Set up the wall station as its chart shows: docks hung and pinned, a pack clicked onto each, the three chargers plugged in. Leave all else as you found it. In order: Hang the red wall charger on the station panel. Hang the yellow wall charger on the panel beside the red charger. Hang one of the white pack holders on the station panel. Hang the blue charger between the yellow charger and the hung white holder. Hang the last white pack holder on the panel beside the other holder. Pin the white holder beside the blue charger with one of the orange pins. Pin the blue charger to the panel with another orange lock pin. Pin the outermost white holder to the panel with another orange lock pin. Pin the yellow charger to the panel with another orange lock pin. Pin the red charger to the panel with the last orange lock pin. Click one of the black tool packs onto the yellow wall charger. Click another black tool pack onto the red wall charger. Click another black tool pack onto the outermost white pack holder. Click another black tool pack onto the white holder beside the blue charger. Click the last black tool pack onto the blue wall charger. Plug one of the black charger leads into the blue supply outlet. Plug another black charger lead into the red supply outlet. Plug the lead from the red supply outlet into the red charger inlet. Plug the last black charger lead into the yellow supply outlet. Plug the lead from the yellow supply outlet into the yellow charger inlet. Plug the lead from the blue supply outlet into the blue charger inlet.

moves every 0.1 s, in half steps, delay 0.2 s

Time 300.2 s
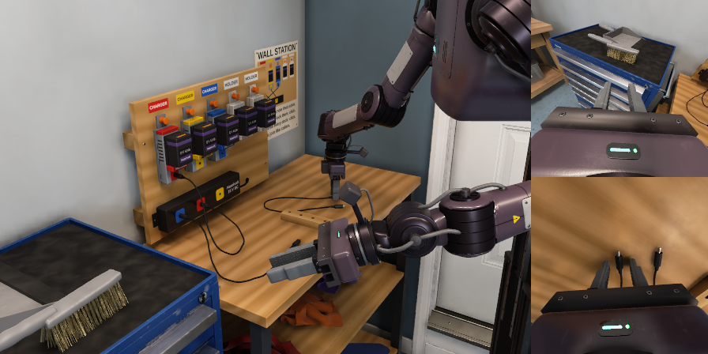C521 R550675644500600499501499400036e570580570 L499605425407534509510500600030e637571435

hold
R500498498500500500464
hold
hold
hold
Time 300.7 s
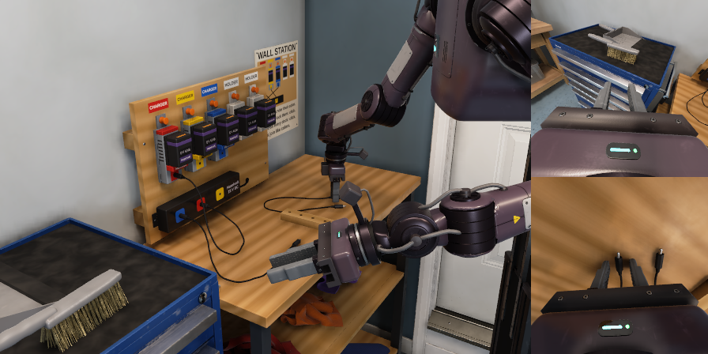C521 R550676644500600500501500400036e570579570 L499605425407534509510500600030e637571435

hold
hold
hold
hold
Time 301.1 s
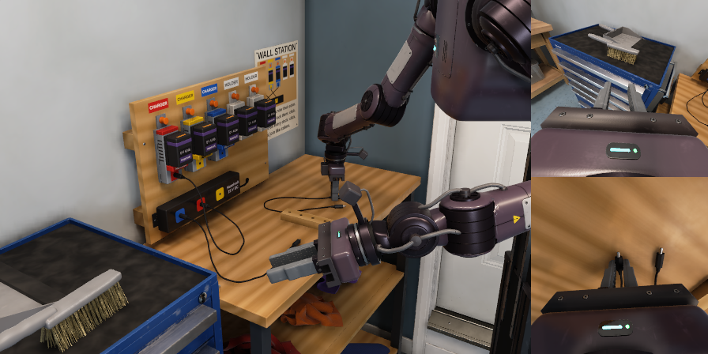C521 R549676644499600500501500400012e569579570 L499605425407534509510500600030e637571435

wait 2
R504480499
R504462499500498500500
R502456498500488500500
R501458496500478500500
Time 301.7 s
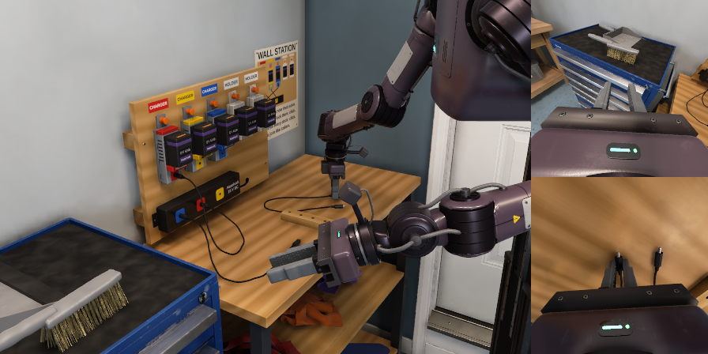C521 R550673645499600500501500400012e570580569 L499605425407534509510500600030e637571435

R502464498500470500500
R500472498500466500500
R499476496500464500500
R502474498500462500500
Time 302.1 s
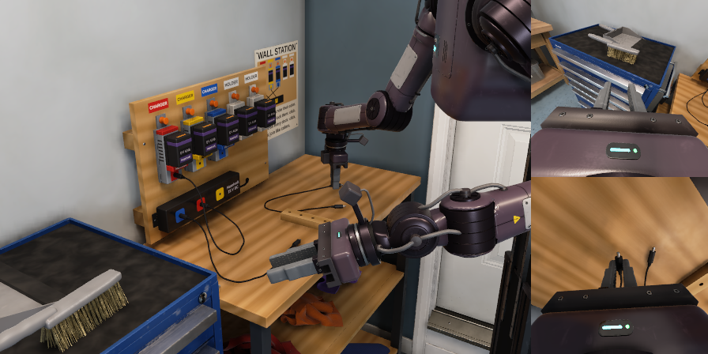C521 R550665644500600500519500402012e572582566 L499605425407534509510500600030e637571435

R502476498500462500500
R502480498500462500500
R502484498500462500500
R502488498500462500500
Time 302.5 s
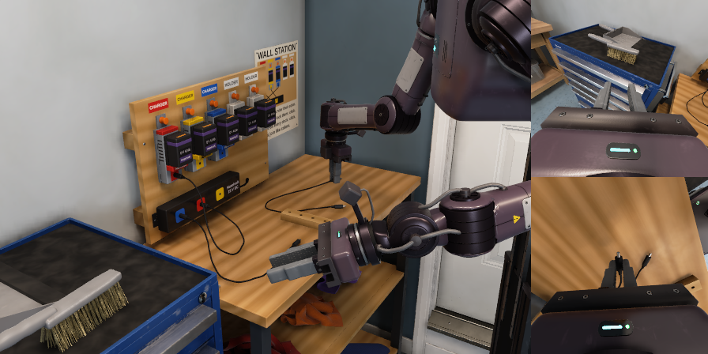C521 R549660644500600500547500411012e577584565 L499605425407534509510500600030e637571435

R502492498500462502500
R502496498500462502500
R502498498500464500500
R502498500500464500500
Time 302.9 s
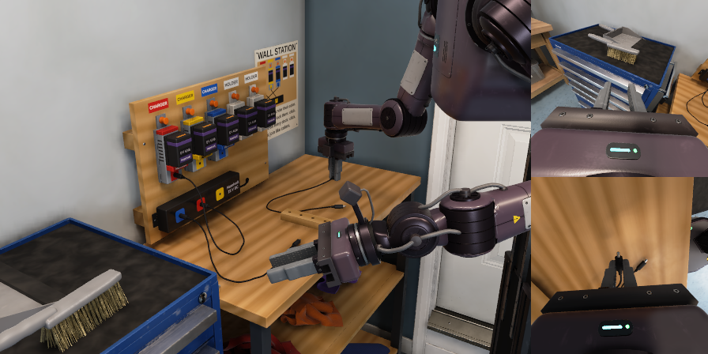C521 R549658644499600500570500429012e581585564 L499605425407534509510500600030e637571435

R504496499500462500500
R504496499500462500500
R502498498500464500500
R502498498502464502500
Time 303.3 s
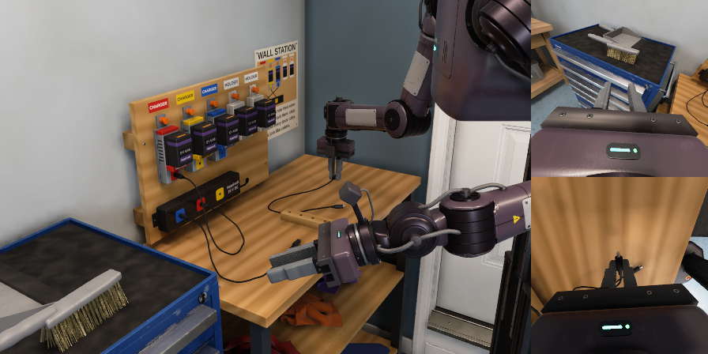C521 R550658644500600500588500452012e583586564 L499605425407534509510500600030e637571435

R502498498502462502500
R504498497500462500500
R505502495500462500500
R507506493500462500500
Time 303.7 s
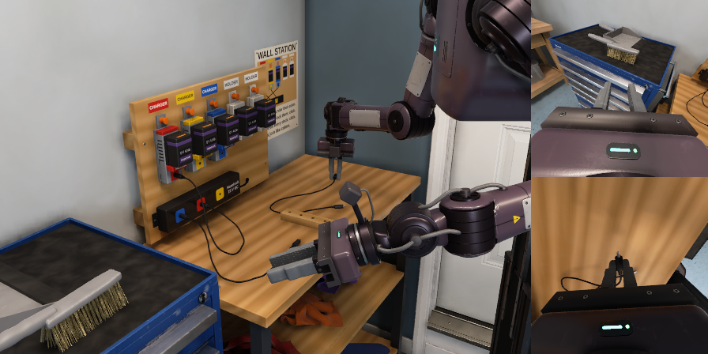C521 R550658644500600500598501479012e585587563 L499605425407534509510500600030e637571435

R508510489500462500500
R512512486500464500500
R516518483500464500500
R517520481500462500500
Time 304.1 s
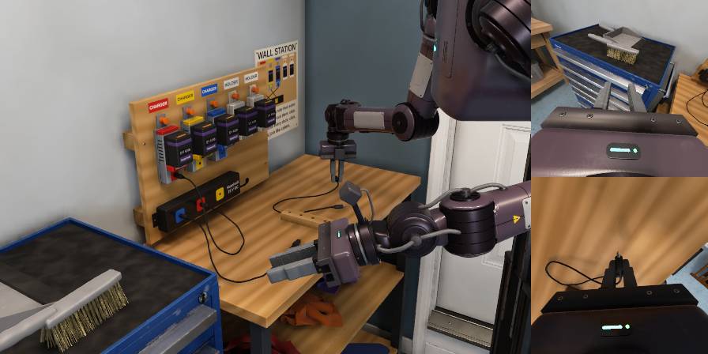C521 R551660643500600500600500508012e587587562 L499605425407534509510500600030e637571435

R517520479500462500500
R517520479500464500500
R515522481500466500500
R514518484502468502500
